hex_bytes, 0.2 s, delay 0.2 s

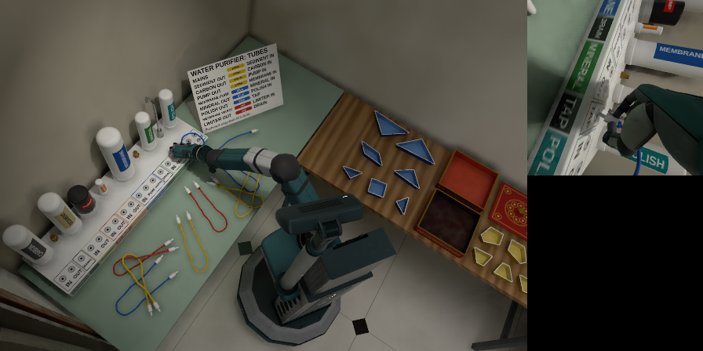R -184 1499 891, -22 55 81, -97 -4 -24, 3, tips 19 33 107, 18 57 108, 6 45 63. Base. Camera 1580, 10 89 45, 99 -11 0

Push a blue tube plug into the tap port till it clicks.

7FC7FA7FE7ED7A77EDFFF800800800800800800800800800800800800
